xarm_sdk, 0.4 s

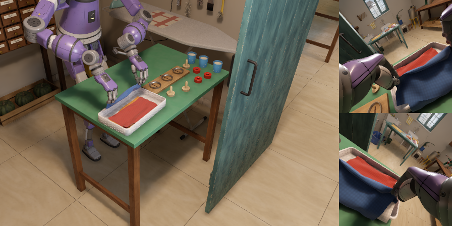R 547 -326 919, 0 0 -100, 100 2 0, 0, tips 12 52 119, 21 48 123, 2 56 125, -13 49 122. L 535 -119 918, 11 -11 -99, -99 -1 -11, 0, tips 16 -42 123, 20 -56 126, 5 -54 125, -13 -49 122. Base. Camera 1549 -1184 1853, -47 63 -61, 77 63 5
right.set_servo_cartesian([546.8, -326.2, 919.3, -180.0, 0.0, 91.2])
right.set_gripper_position(0)
right.move_thumb(12.0, 51.7, 119.2)
right.move_index(20.7, 48.1, 123.1)
right.move_middle(2.2, 56.1, 124.9)
right.move_ring(-12.5, 49.3, 122.0)
left.set_servo_cartesian([534.9, -119.2, 918.0, -173.9, -6.6, -90.2])
left.set_gripper_position(0)
left.move_thumb(16.2, -42.3, 122.9)
left.move_index(20.3, -56.3, 125.7)
left.move_middle(4.5, -54.2, 124.7)
left.move_ring(-12.8, -48.8, 121.8)
base.move(0.0, 0.0, 0.0)

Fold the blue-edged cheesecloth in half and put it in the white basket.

right.set_servo_cartesian([578.0, -325.4, 898.4, -180.1, 0.0, 91.1])
right.move_thumb(19.8, 76.3, 103.5)
right.move_index(19.1, 31.7, 113.6)
right.move_middle(4.5, 43.3, 118.6)
right.move_ring(-12.5, 49.7, 122.0)
left.set_servo_cartesian([564.5, -118.6, 897.6, -170.9, -9.6, -90.9])
left.move_thumb(20.9, -78.0, 101.8)
left.move_index(19.5, -31.9, 113.3)
left.move_middle(4.3, -42.9, 118.7)
left.move_ring(-12.8, -49.6, 121.8)
base.move(-0.1, 0.0, 0.0)
